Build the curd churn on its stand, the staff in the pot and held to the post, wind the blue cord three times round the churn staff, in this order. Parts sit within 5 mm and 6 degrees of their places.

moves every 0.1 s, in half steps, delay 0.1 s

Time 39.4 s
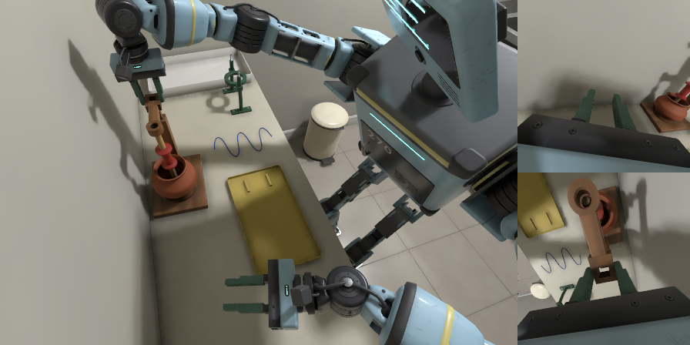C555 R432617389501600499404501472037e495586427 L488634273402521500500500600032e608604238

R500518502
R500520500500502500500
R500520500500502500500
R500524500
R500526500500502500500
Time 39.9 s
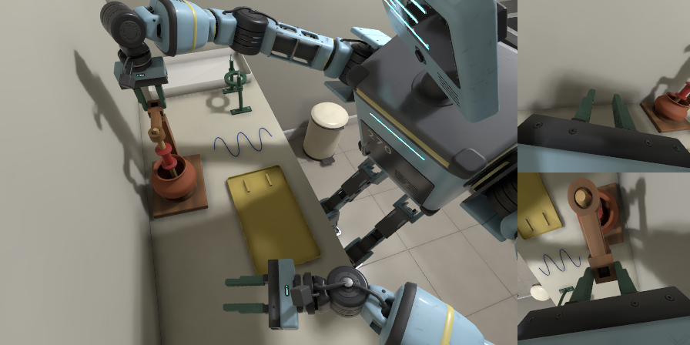C555 R432622389501600500403500474037e494589429 L488634273402521500500500600032e608604238

R500528500
R500526500
R500520500
R500514500
R500508500
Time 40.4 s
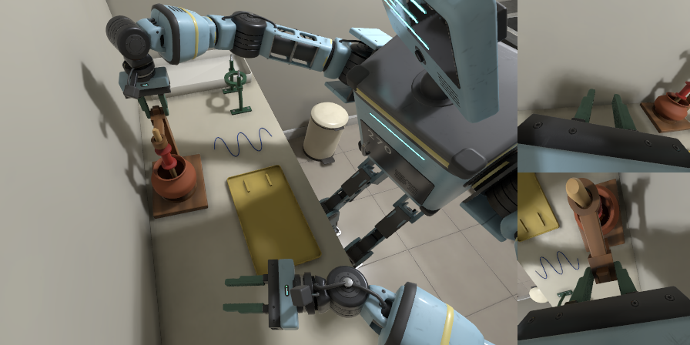C555 R432629389501600500403501475037e493593432 L488634273402521500500500600032e608604238

hold
hold
R500506500498500498519
Re502496502
R500502500500500500500
hold
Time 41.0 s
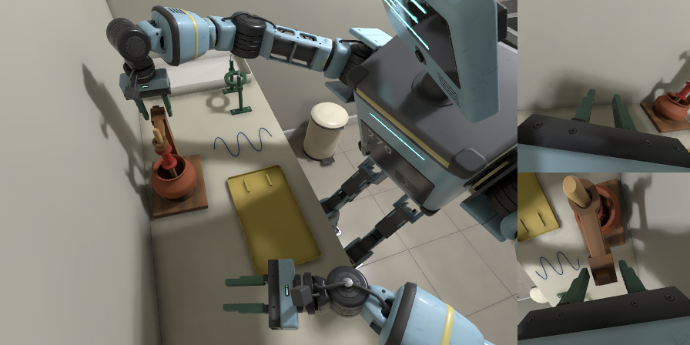C555 R432630389502600499403501475056e493593432 L488634273402521500500500600032e608604238

hold
hold
R498490500
R500478500
R500458500
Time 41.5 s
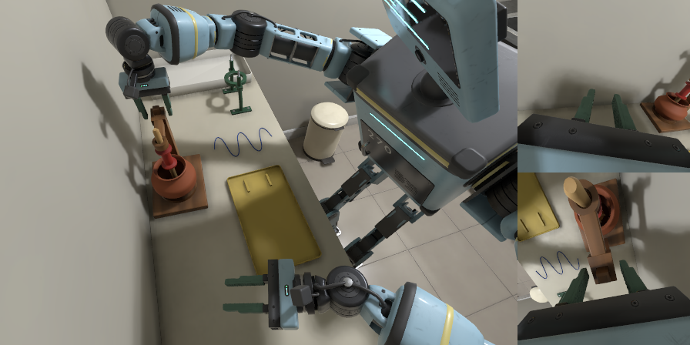C555 R432628389501600500403501475056e494592432 L488634273402521500500500600032e608604238

R500442500500502502500
R500438498498506504500
R504448497494514503500
R513468494487532506500
R522486489483550510500e508500569
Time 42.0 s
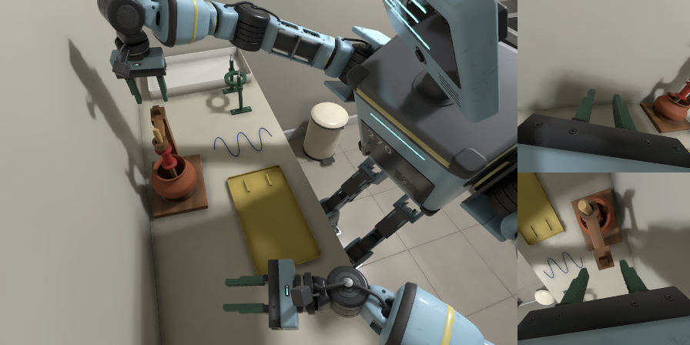C555 R433614389498600496401498483056e495586429 L488634273402520500500500600032e608604238

R534500484483560506500
R547508480488564501500
R555510477493566493500
R561508477497566488500
R564502484502564486500e505490511
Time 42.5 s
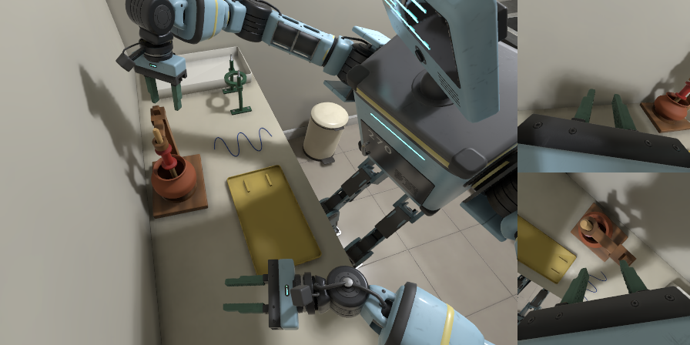C555 R445615384492599489408497540056e497588444 L488634273402521500500500600032e608604238

R566498490508562485500
R557492497510554485500
R544490499509542489500
R524492501507522495500
hold
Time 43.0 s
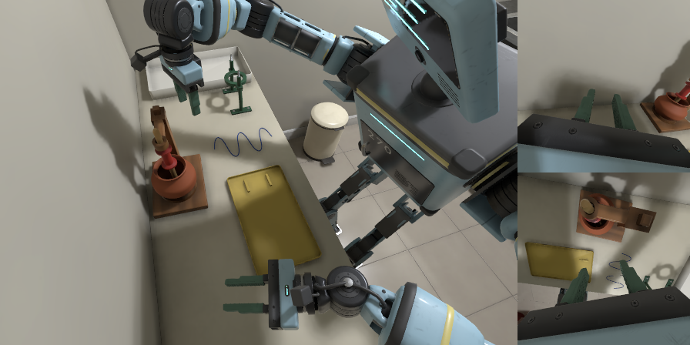C555 R459614382499600498437501577056e498585445 L488634273402521500500500600032e608604238

hold
R500502500500500498500
hold
B499497500
B498492500
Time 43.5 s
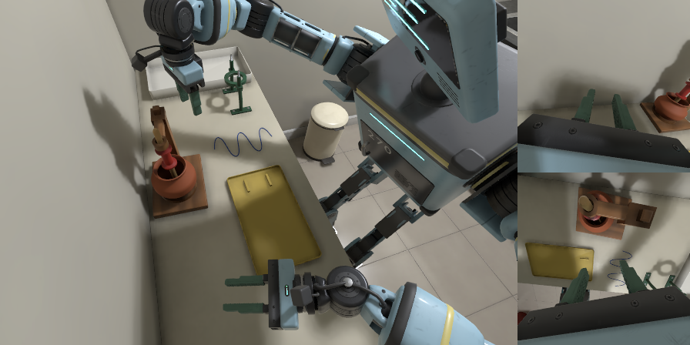C555 R460614382500600499438501578056e498585445 L488634273402521500500500600032e608604238

B497487499
B496481499
B495476499
R498500502 B494472499
B494469498
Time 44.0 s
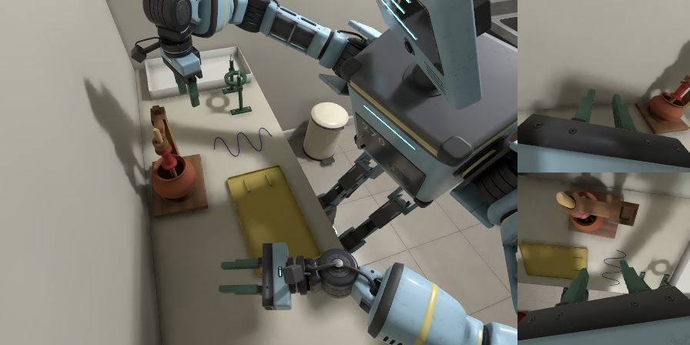C555 R457614392500600499438501578056e495585453 L485634282402520500500500600032e605604246

B493467498
B492465498
B492464499
B492464499
B492465498
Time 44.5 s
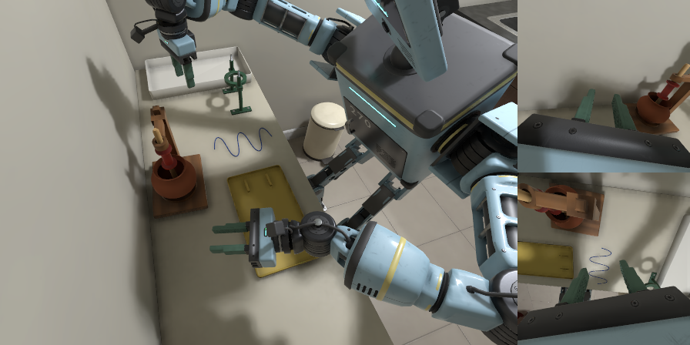C555 R451613412500600499438501579056e490585471 L479634302402520501501500600032e599604264

B493467498
B494470498
B494473499
B495476499
B496481499
